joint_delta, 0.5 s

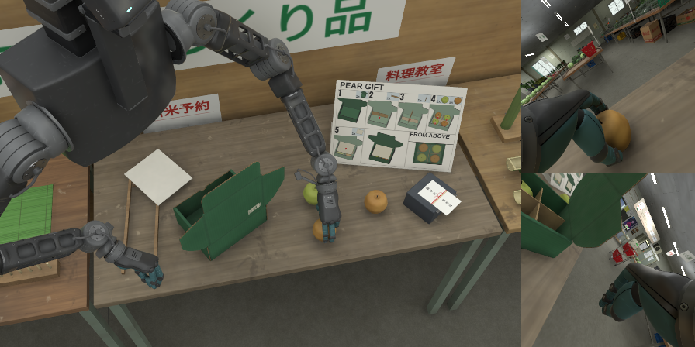R joints -21 54 -65 117 -64 -49 72, 187 -169 950, 35 -17 -92, 78 60 19, 0, tips 13 41 124, 23 47 124, 6 50 125, -10 41 60. L joints 11 44 -52 64 -56 18 91, 429 325 839, 8 -7 -99, -76 65 -11, 65, tips 15 -8 124, 24 -88 126, 6 -87 125, -10 -42 57. Torso joints 645. Base. Camera 852 -418 2349, -39 42 -82, 77 64 -4

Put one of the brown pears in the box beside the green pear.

R501498500499501500499500t501504498i500502500m500499500r500500501 L518552455565487472565485t500488499i499506500m500506500r500500499
